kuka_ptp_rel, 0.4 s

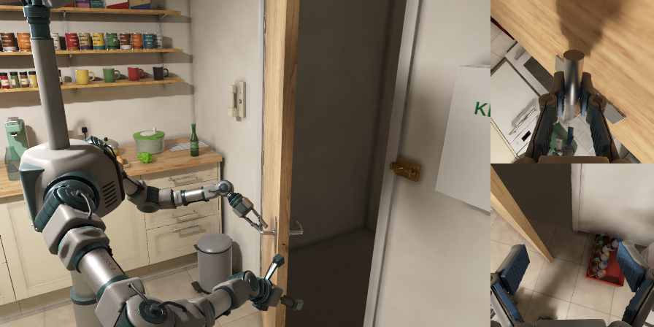R joints 53 61 -79 105 -145 25 39, 569 -242 1014, 71 39 -59, 49 -87 1, 96. L joints 30 27 -22 84 -118 56 83, 631 178 1008, 56 -57 -60, 69 -7 72, 14. Torso joints 522. Base. Camera 217 -1063 1735, 25 91 -33, 96 -27 0

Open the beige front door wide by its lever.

R: PTP_REL {A1 0.02, A2 0.02, A3 -0.04, A4 -0.06, A5 0.07, A6 -0.09, A7 -0.05}
L: PTP_REL {A1 4.64, A2 -2.96, A3 -1.41, A4 -7.18, A5 0.64, A6 -0.08, A7 -2.63}
L: GRIP(0.0)
SET_base({forward -22.6, left 4.2, turn_left 0.61})
